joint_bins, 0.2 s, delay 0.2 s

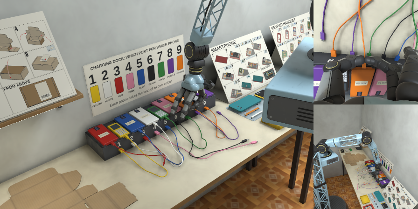R joints 41 71 12 90 -13 23 -102, 642 -332 73, 2 12 -99, 22 97 12, 0, tips 0 -14 158, 30 110 168, 0 5 161, -30 109 169. Torso joints 795. Base. Camera 16 808 822, 52 -71 -48, -83 -55 -8

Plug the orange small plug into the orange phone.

133 130 133 126 134 130 130 0 128 129 127 128 127 129 128 127 127 128 126 129 128 128 128 128
